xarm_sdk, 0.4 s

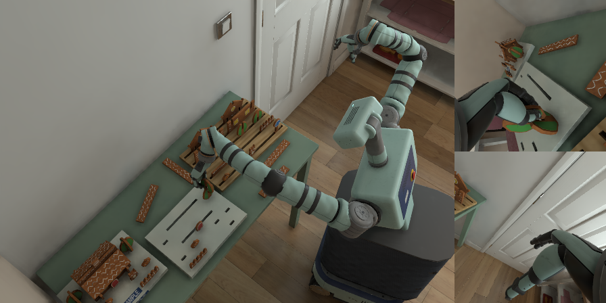R 379 -412 294, 0 0 -100, 87 -50 0, 81, tips 13 -10 103, 18 89 104, 3 90 105. L 716 256 107, -21 4 -98, -34 -94 4, 4, tips 13 -30 105, 17 -47 105, 3 -46 105. Base. Camera 223 1004 1647, 25 -50 -83, -92 -40 -4
right.set_servo_cartesian([379.1, -411.9, 294.1, -180.0, -0.2, 60.0])
right.set_gripper_position(850)
right.move_thumb(12.6, -10.2, 103.3)
right.move_index(17.8, 89.0, 104.3)
right.move_middle(3.4, 89.5, 105.3)
left.set_servo_cartesian([716.0, 255.7, 106.8, 177.8, 12.3, -20.6])
left.set_gripper_position(40)
left.move_thumb(12.9, -30.2, 104.7)
left.move_index(17.2, -46.8, 105.1)
left.move_middle(3.5, -46.3, 105.3)
base.move(0.0, 0.0, 0.0)

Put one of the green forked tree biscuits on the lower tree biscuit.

right.set_servo_cartesian([378.8, -411.9, 294.2, -180.0, -0.2, 60.0])
left.set_servo_cartesian([715.6, 256.0, 95.3, 177.7, 12.1, -20.6])
left.set_gripper_position(0)
left.move_thumb(13.3, -38.7, 102.2)
left.move_index(17.8, -41.9, 104.0)
left.move_middle(3.7, -42.8, 103.8)
base.move(0.0, -0.1, 0.0)
